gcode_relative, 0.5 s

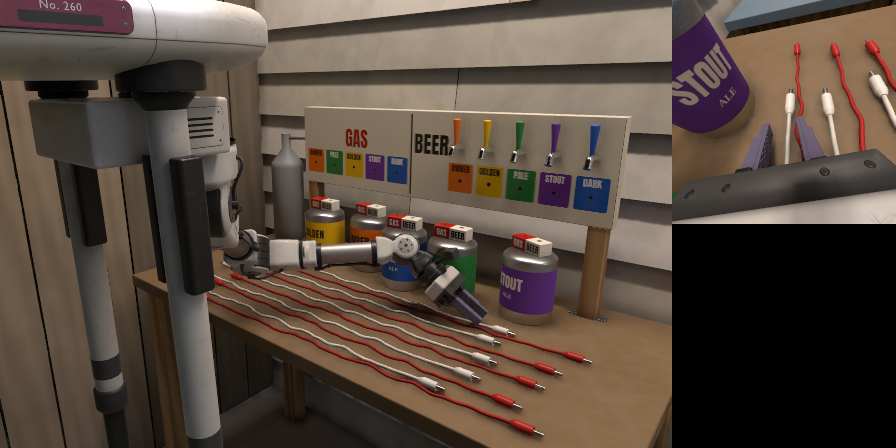R 781 -243 26, 16 -81 -57, -98 -20 0, 34. Base. Camera -216 -724 539, 71 65 -27, 67 -74 -1

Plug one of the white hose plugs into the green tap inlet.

G91 G1 X1.3 Y-52.7 Z-18.2 A-0.1 B0.1 C-1.1 S30.7
M100 (base) -0.1 0.2 0.1
